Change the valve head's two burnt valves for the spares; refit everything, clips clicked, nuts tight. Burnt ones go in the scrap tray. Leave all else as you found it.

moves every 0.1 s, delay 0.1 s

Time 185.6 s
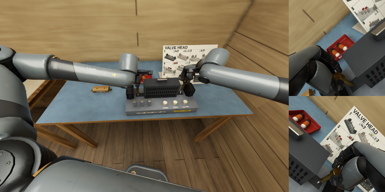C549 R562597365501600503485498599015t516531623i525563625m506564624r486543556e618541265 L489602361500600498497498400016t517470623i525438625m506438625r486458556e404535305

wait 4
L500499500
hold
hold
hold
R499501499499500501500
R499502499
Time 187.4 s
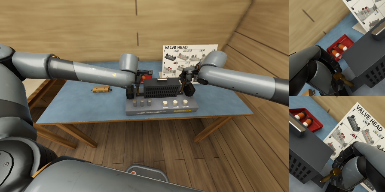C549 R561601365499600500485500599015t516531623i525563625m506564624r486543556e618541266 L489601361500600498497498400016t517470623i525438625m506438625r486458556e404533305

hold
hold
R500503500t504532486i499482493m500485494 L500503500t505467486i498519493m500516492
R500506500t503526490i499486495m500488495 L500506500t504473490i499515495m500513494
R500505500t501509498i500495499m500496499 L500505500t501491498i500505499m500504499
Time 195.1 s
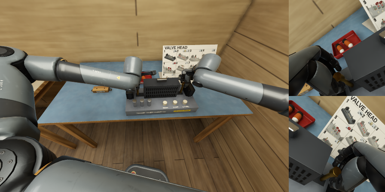C549 R562603365501600499492501600026t517526623i525568625m506568625r487541561e617550268 L489603361501600500525499403026t517475624i525432625m506432624r487459560e406537308

R500499501500454501500r500500504 L500500499500454501500r500501505
R501499500500457501500t500502500i500497500m500498500r500500503e496494506 L501500499499457501500t500497500i500502500m500502500e535500516
R499498500500466502500t500504500i499495500m500495500 L501500499499467501500t500495500i500505500m500504500r500500502e529490510
R499498500500478501500t500504500m500495500 L500500499500479501500t500495500m500504500e519488505
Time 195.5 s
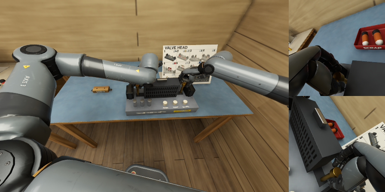C549 R562603365501600500434501575024t517527623i525567625m506567625r487540566e618547267 L489603361500600500578500438024t517473624i525433625m506433624r487460566e422539317

R499499500500489501500t500501500m500499500 L499499499500489500500t500496499i500502499m500501499
R499499500500499500500t501514496i499493497m500494497r500500498 L499499499500498500500t502484495i499507498m500507497r500500498
R500500500500516500500t503527490i499486495m500488494r500500497 L500500500500515500500t503472489i499513496m500513495r500500497
R500499500500533500500t503530488i499485495m500486494r500500497 L500500500500532501500t504468486i499516494m500515494r500500497e478493491
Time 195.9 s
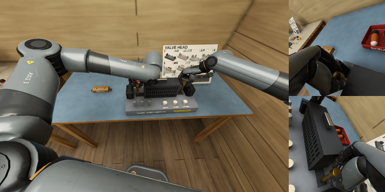C549 R562603365500600499426501568017t517530623i525563624m506564624r487540566e616547269 L489603361500600500584500446017t517469623i525436624m506436623r487460566e426536318

R500499500501542500500t503527490i499487496m500488495r500500497e506497490 L499499500500542500500t504469487i499516494r500500497
R499499500501544500500t503527489i499486495m500487494r500500497e504515496 L499499501500545500500t504471488i499515495r500500497
R500499500501545500500t503525491i499487496m500488495r500500497 L499499501501546500500t503473490i499513496m500512496r500500497
R500499500500550500500t503520492i499489496m500490496r500500497e492517511 L499499501501549500500t503476491i499511496m500510496r500500497
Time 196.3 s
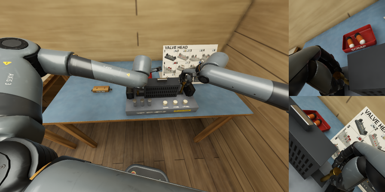C549 R562602365500600499478501597015t517531623i525563624m506564624r487540562e618548266 L489603361500600499538500407015t517469623i525437624m506437624r487460562e415534313

R500499500500554500500t502517494i499491497m500492497r500500497 L499499501500553500500t502480493i499509497m500508497r500500497
R501499500501555500500t502514495i499492497m500493497r500501497 L499500501500555500500t502484495i499507498m500506498
R501499499500554500500t501512497i499493498e473506533 L499499501501554500500t501487496i500505498m500504498r500499498
R501499499500543499500t500505499i500496499m500497499r500500501e476499527 L500499502501542499500t501494498i500502499m500502499r500499500
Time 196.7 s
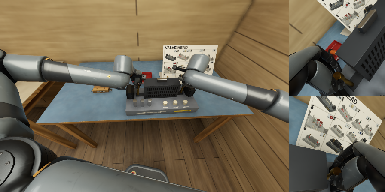C549 R562603365499600500561501579017t518531623i525565624m506564624r487541557e610555277 L489603360499600500453499412017t517470623i525437624m506437624r487459558e398533300

R501499498500527499500t499500500i500499500m500500501 L500499502501526499500t499500500i500501500m500501500r500500501
R501499498499513500500t500499500i500501500m500501500 L500498502501513499500t499500500i500499500m500499500
R501499498499504500500t500499500i500501500m500501500 Lt499500500i500498500m500498500
R500500499499486500500t500498499i500501499m500502499 L500500500499486500500t499500500i500497500m500497500
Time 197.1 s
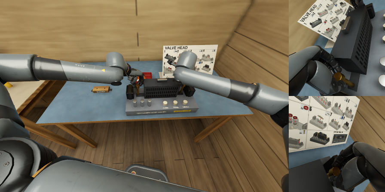C549 R562603365500600500579500561020t517529623i525567625m506565625r487541559e605556282 L489604361500600501433500426020t517473624i525436624m506437624r487459559e397532298

R499501501499464500500i500501500m500503500 L499501500499464500500t499501499i500497500m500496500
R500500500500450500500t500498500i500501500m500502500e528491469 L501500500500451500500i500499500m500498500
R501500499500445500500t500498500 L502499500500445499500
R501500499500445500500t500498501r500499504 L502499500500445499500
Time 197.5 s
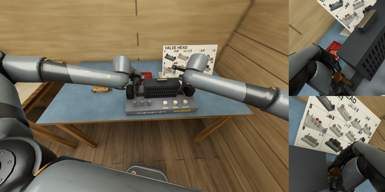C549 R562602365500600500527500596024t517527623i525568625m506568624r487541559e615552271 L489603361500600499490499401024t517474623i525434624m506433624r487459559e402535304

R501500500500447501500r500499506 L500500501500447500500t500501500i500499500m500499500r500501503
R500500501500450501500r500500505 L500501500500451501500t500501501r500501505
R500499501500453501500e501484498 L500500499500453501500m500499501r500500505e540503522
R500499501500456501500i500499500r500501502 L501500499500456501500i500499501m500499501r500500505
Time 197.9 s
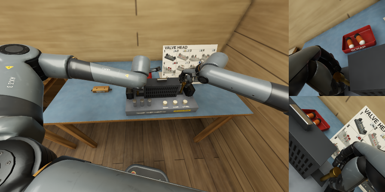C549 R562603365501600499455501589026t517526623i525569625m506568624r487540565e618548266 L489603361501600500560500420026t516475624i525433624m506432624r487460564e417538315

R500498500500464501500t500505500i499494500m500495500r500500502 L500500499499464501500t500494500i500503500m500504500e532500513
R499499500500475501500 L500500499499475500500i500504500m500505500r500500502e522494507
R499499500500486501500t499500500i500499500m500499500 L500499500500487500500t501495499i500502499m500502499
Rt501510497i500496498m500497498r500500499 Lt502484495i499508498m500507497r500499498
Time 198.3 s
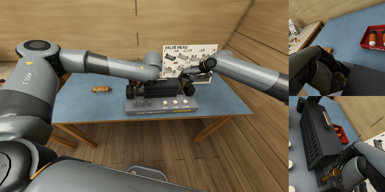C549 R562602365500600500425500566020t517528624i525564625m506564625r487540567e616548268 L489603361500600500585500447020t516471624i525435624m506435625r487460567e425537318

R500500500500511500500t502521493i499490496m500491496r500500497 L500500500499510501500t504471489i499514496m500513494r500500497e496495498
R500500500500529500500t503528489i499486495m500487494 L499500500500528501500t505466485i499517494m500516493r500500497
R500499500500540500500t504532486i499484494m500485493r500500497e507500489 L499499500500540500500r500500497
R499500500500544500500r500500497 L499499500500545500500t504468487m500515494r500500497
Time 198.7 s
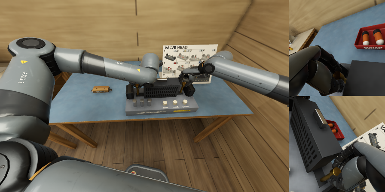C549 R562603365500600499450501587015t517532622i525563624m506564624r487540564e618547266 L489603361500600500564500423015t517469623i525437624m506437624r487460563e420535315

R500499500501547500500t504529488m500486494r500500497 L499499501500546500500t504471488i499514495m500513494r500500497
R500499500501550500500t504527488i499485495m500487494r500500497e493524510 L499499501500549500500t503475490i499512496m500511495r500500497
R500500500500554500500t504524491i499487496m500488495r500500497 L499499501501554500500t503479493i499510498m500509497
R500499500500555500500t503521492i499488496m500489495 L499499502501556500500t502483494i499508498m500507497r500499497
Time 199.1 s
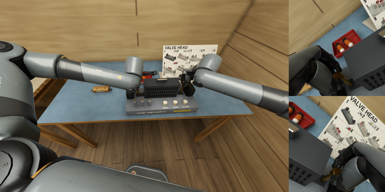C549 R562603365499600500511500599015t517532622i525564624m506564624r487540560e617552268 L489604361499600499507499400016t516469623i525437624m506437624r487460560e408534309

R501499499500555499500t503519493i499489496m500490496r500501498e473504534 L499500502501556500500t502485495i500506498m500506498
R501499499500543499500t502516495i499490497m500491497 L500499502501542499500t501490497i500504499m500503499
R501499498500521499500t502515495m500492497r500501499e487497515 L500498502501521499500r500499499
R501499498499506499500i499490497r500501499 Lt500484495i500506498m500504498
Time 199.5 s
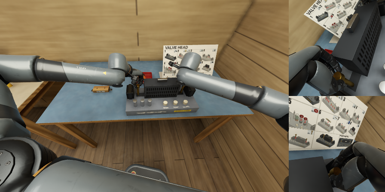C549 R562603365500600501572500570016t517532623i525564624m506564624r487541558e608556280 L489603360500600500441500419017t518471623i525437624m506438624r487458557e397532299

Rt501515495r500501499 Lt500481494i499507498m500505498r500499499
Rt501518494i499488496m500490496r500501499 Lt500480494
R501499498499503500500t500509497i500494498m500495498 L500499501500503500500t500490498i500503499m500503499
R501499498499508500500t501500500i500500501m500499500r500499501 L500499501500509500500t501500500i500499500m500499500
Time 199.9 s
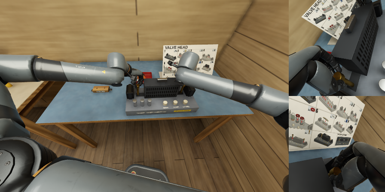C549 R562602365500600501574500568016t518532623i525565624m506564624r486542556e607556281 L489603360500600500439500421017t517471623i525437624m506438624r486457556e397532298

R501499498499509500500t500499500i500501500m500501500r500499501 L500499502501509500500t501501500r500500501
Rt500499500i500501500m500502500 L500499501501505499500t500501500i500498500m500498500
R500500499500490500500t499498500i500501499m500503500 L500500500500490500500t499501499i500498500m500497500
R501500500500469500500m500502500 L500500500499469500500t499501499i500497500
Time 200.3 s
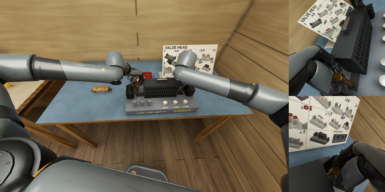C549 R562602365500600500575500566021t518529623i525568625m506567624r487541557e606556281 L489603361500600500437500422022t518474624i525435624m506436624r486457557e397532298

R501500500499454500500t500499500 L501500499499454500500
R501500499499447500500i500501500e527489467 L502500499500447500500i500499500
R501500499500444500500 L502500500501444500500i500499500m500499500r500501502
R501500500500444501500 L501500501501444500500m500498500r500501505e540504530
